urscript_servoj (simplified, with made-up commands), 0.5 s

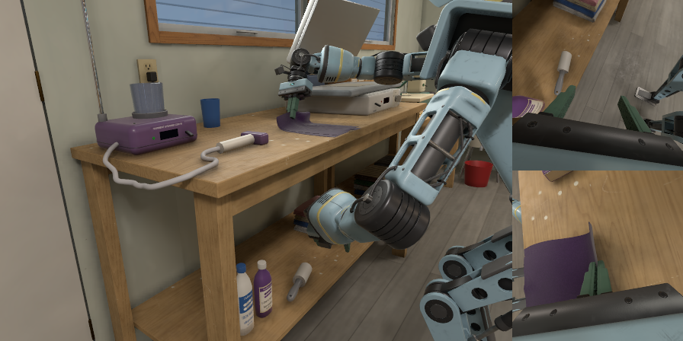R joints 118 0 -69 38 -80 88 -51, 648 29 902, -14 50 -86, 99 0 -15, 2. L joints 46 41 -51 93 -109 45 -57, 417 155 530, 14 -62 -77, -98 -20 -1, 78. Torso joints 327. Camera -20 1035 1064, 61 -74 -28, -78 -63 -4
right: servoj([2.0551, 0.0069, -1.2057, 0.6602, -1.4042, 1.5289, -0.8928])
right: rq_move(250)
left: servoj([0.8061, 0.7212, -0.8825, 1.6305, -1.8967, 0.7776, -0.9891])
left: rq_move(74)
set_torso([0.327])

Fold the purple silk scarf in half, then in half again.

right: servoj([2.0725, -0.0203, -1.2162, 0.5947, -1.4411, 1.4667, -0.9676])
right: rq_move(248)
